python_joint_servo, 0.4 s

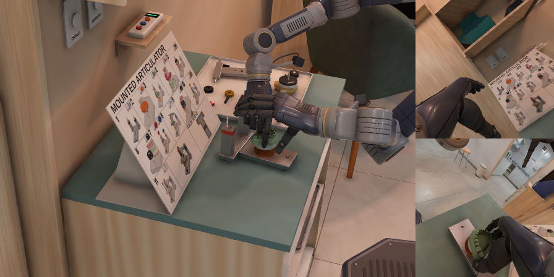R joints 2 71 -86 44 110 -61 -67, 536 87 66, -3 2 -100, -13 99 2, 44, tips 15 7 125, 16 86 126, 6 45 63, -10 43 56, -22 42 51. L joints 9 38 50 101 46 -94 -57, 532 387 278, 65 -18 -74, -71 19 -68, 96, tips 15 12 123, 21 -106 124, 4 -106 125, -13 -107 122, -28 -104 102. Torso joints 560. Base. Camera 493 1594 1054, 10 -82 -56, -99 -14 3
right.servo_j([0.040, 1.243, -1.503, 0.767, 1.921, -1.067, -1.170])
right.gripper.move(0.044)
right.move_thumb(0.015, 0.007, 0.125)
right.move_index(0.016, 0.086, 0.126)
right.move_middle(0.006, 0.045, 0.063)
right.move_ring(-0.010, 0.043, 0.056)
right.move_little(-0.022, 0.042, 0.051)
left.servo_j([0.161, 0.668, 0.871, 1.771, 0.796, -1.636, -0.992])
left.gripper.move(0.096)
left.move_thumb(0.015, 0.012, 0.123)
left.move_index(0.021, -0.106, 0.124)
left.move_middle(0.004, -0.106, 0.125)
left.move_ring(-0.013, -0.107, 0.122)
left.move_little(-0.028, -0.104, 0.102)
torso.move(0.560)
base.move(0.000, 0.000, 0.000)

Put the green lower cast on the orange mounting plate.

right.servo_j([0.022, 1.230, -1.529, 0.727, 1.954, -1.047, -1.208])
right.gripper.move(0.029)
right.move_thumb(0.016, 0.028, 0.123)
right.move_index(0.017, 0.064, 0.124)
right.move_middle(0.006, 0.044, 0.063)
right.move_ring(-0.010, 0.042, 0.056)
right.move_little(-0.021, 0.041, 0.052)
left.servo_j([0.162, 0.671, 0.869, 1.768, 0.793, -1.636, -0.992])
